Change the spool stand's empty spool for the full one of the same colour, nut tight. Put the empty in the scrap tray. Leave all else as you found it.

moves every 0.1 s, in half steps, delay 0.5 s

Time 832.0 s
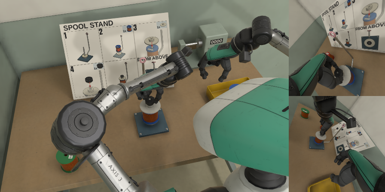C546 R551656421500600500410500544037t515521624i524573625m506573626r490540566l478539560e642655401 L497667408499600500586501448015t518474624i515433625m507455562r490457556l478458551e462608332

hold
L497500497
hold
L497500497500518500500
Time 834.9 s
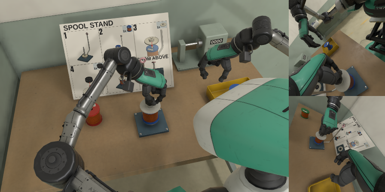C546 R551656420500600500410500544037t515521624i524573625m506573626r490540566l478539560e642655401 L501667404499600502401499485000t522457622i517448623m507455562r490457556l478458551e445639330

Lt493523503i498480502m499501506r500502508l501502506
Lt492525502i499486501
Lt490523501m500500502l500501502
Lt488522501m500500502r500500501l500500502
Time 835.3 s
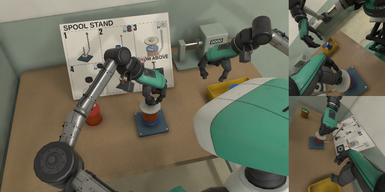C546 R551656421500600500410500544037t515521624i524573625m506573626r490540566l478539560e642655401 L501667404499600502401499486000t522457622i517448623m507455563r490457556l478458551e445639330

Lt490513499m500500502
Lt495504499m500500502
Lt502494500m500500502
Lt505490501m500500502
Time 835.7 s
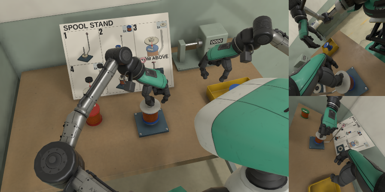C546 R551655420500600500410500544037t515521624i524573625m506573626r490540566l478539560e642655401 L502666404499600502401499486012t522469623i515428625m506456570r490460565l479461558e445639330

Lt504491501
Lt503492500
Lt502492500
Lt502492500
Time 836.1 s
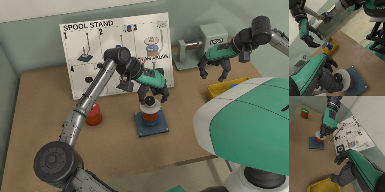C546 R551656421500600500410500544037t515521624i524573625m506573626r490540566l478539560e642655401 L501667405499600502401499485035t510491623i515426625m506456572r490460566l479461560e445639330

L501500501500484500500t502491500
L497500503500458500500
L496498502500442500500t501491499
L497498500501438499500t501492499
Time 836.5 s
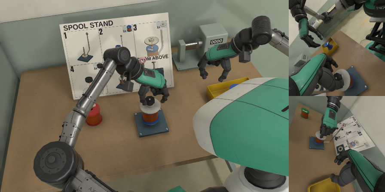C546 R551656421500600500410500544037t515521624i524573625m506573626r490540566l478539560e642655401 L501667405499600502401499485029t514485624i515426625m506457574r490460566l479461560e445639330

L496498499501438499500t500495499
L496500499501438499500
L496498499501438501500t499503500
L496498499501438501500t499505500
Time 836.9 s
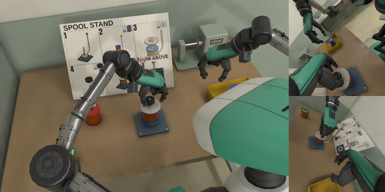C546 R551656421500600500410500544037t515521624i524573625m506573626r490540566l478539560e642655401 L500667405498600501406499466025t516481625i515426625m506457574r490460566l479461560e443639328

L497498500501438499500
L497498500501454499500t499503500
L499498501500478500500
L499500501
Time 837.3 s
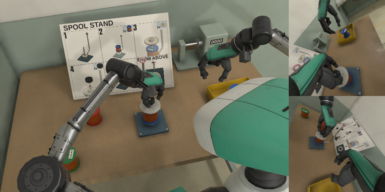C546 R551656421500600500410500544037t515521624i524573625m506573626r490540566l478539560e642655401 L499667405498600501431499427019t516475624i515426625m506457574r490460566l479461560e440637319

hold
hold
hold
L500498500
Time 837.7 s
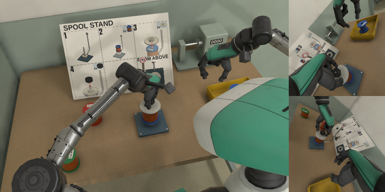C546 R551656421500600500410500544037t515521624i524573625m506573626r490540566l478539560e642655401 L498667405498600501463500407024t515480624i515426625m506457574r490460566l479461560e439634316

hold
L500500500
L500500500
hold
Lt500495500i500505500
hold
Li500505500
Lt500497501i500499500
Lt500497501
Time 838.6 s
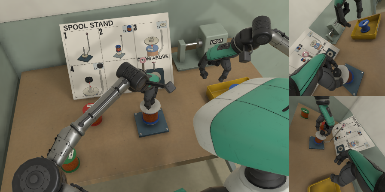C546 R551656421500600500410500544037t515521624i524573625m506573626r490540566l478539560e642655401 L498667405498600501464500407024t515480624i515426625m506457574r490460566l479461560e439634316

Lt500497500
Lt500494500
hold
Lt500496500
Lt500499499i500502499
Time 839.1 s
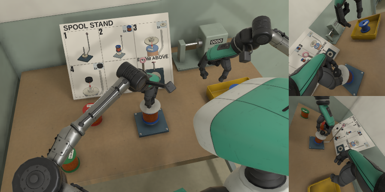C546 R551656421500600500410500544037t515521624i524573625m506573626r490540566l478539560e642655401 L498667406498600501464500407018t515475624i515428626m506457574r490460566l479461560e439634316

Lt500494498i500507499m500500499r500500499l500500499
Lt501490497i501512498m500500497r500500497l501500497
Lt501492498i501509499
Lm500500497r500500497l501500497
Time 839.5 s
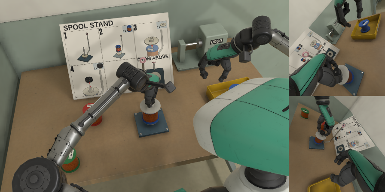C546 R551656421500600500410500544037t515521624i524573625m506573626r490540566l478539560e642655401 L498667405498600501464500407013t515470625i515427625m506456574r490460566l479461560e439634316

Lt501491497i501508498m500500497r500500497l500500498
Li500509498m500500497l500500498
Lm500500497r500500497l500500498
hold
Lt501490497i501510498m500500497r500499497l500499498
Lt501488497i502511498m500500497l500499498
Li502512498m500500497l500499498
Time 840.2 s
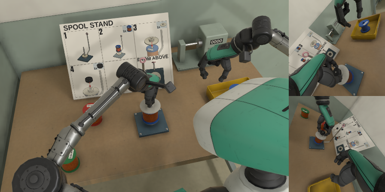C546 R551656421500600500410500544037t515521624i524573625m506573626r490540566l478539560e642655401 L498667405498600501463500407012t515469624i516429625m506456569r490460561l479461556e439634316

Lm500499498r499499498
Ll500499499
Lm500499499r499499499
hold
hold
